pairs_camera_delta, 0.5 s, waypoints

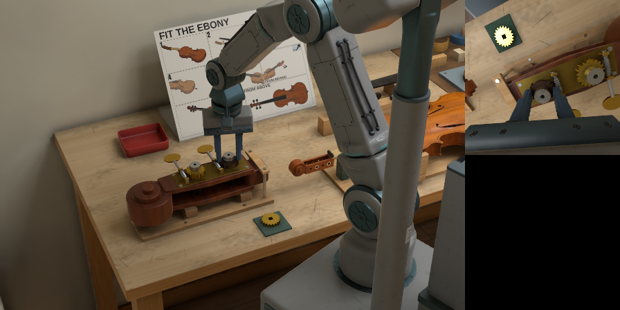R -9 0 1813, 3 81 58, -99 8 -7, 35. Base. Camera 1173, -3 -82 -57

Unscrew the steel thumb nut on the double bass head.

position x=+0 y=+0 z=+0 rotation rx=+1.9 ry=+53.7 rz=+38.7 | base forward=+0 left=+0 turn_left=+0.0
